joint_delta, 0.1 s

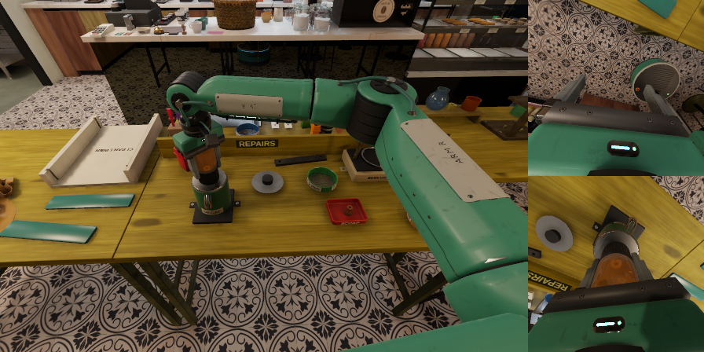R joints 95 8 -92 78 -85 89 38, 611 61 159, 0 -1 -100, -55 84 -1, 57. L joints -57 84 83 112 97 -115 18, 378 571 274, 0 0 -100, 0 -100 0, 110. Torso joints 578. Base. Head -10 44. Camera 134 -11 573, 71 -13 -70, -17 -99 0

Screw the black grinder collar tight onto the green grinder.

R500500495497506492779494 L500501500499500500500500 B500500500 E501500
